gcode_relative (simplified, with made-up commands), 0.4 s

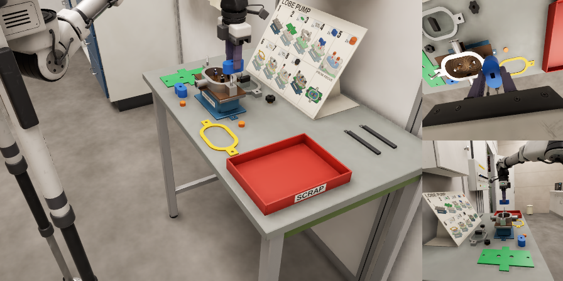R 674 -272 190, -1 1 -100, -33 -94 -1, 33. Camera -76 -941 633, 56 58 -58, 70 -71 -3

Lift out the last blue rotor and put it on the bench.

G91 G1 X-25.3 Y-78.6 Z-37.0 A0.0 B0.0 C0.0 S0.0
